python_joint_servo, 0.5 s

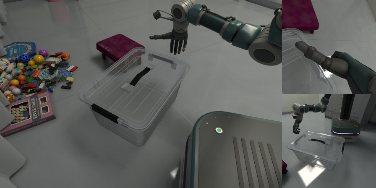R joints -12 27 34 93 16 -90 57, 304 -514 216, -3 38 -93, 5 -92 -38, 44, tips 123 23 43, 23 80 105, 5 84 111, -13 78 106, -32 69 91. Torso joints 210. Camera 275 211 666, 18 -68 -71, -97 -25 0
arm.servo_j([-0.211, 0.466, 0.598, 1.632, 0.280, -1.564, 1.000])
arm.gripper.move(0.044)
arm.move_thumb(0.123, 0.023, 0.043)
arm.move_index(0.023, 0.080, 0.105)
arm.move_middle(0.005, 0.084, 0.111)
arm.move_ring(-0.013, 0.078, 0.106)
arm.move_little(-0.032, 0.069, 0.091)
torso.move(0.210)

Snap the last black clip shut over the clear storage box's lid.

arm.servo_j([-0.181, 0.431, 0.535, 1.467, 0.237, -1.397, 1.008])
arm.gripper.move(0.045)
arm.move_thumb(0.123, 0.022, 0.043)
arm.move_ring(-0.013, 0.077, 0.106)
arm.move_little(-0.031, 0.069, 0.091)
